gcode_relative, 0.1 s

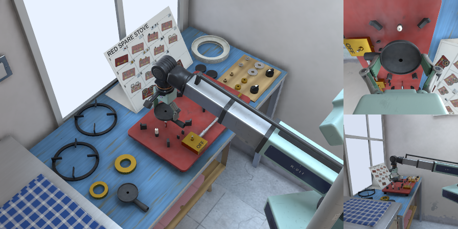R 540 514 134, 0 0 -100, 74 68 -1, 92. Base. Camera -433 630 1241, 65 -9 -75, -14 -99 0

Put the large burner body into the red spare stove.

G91 G1 X-0.2 Y-0.9 Z-7.0 A0.0 B0.0 C0.0 S81.8
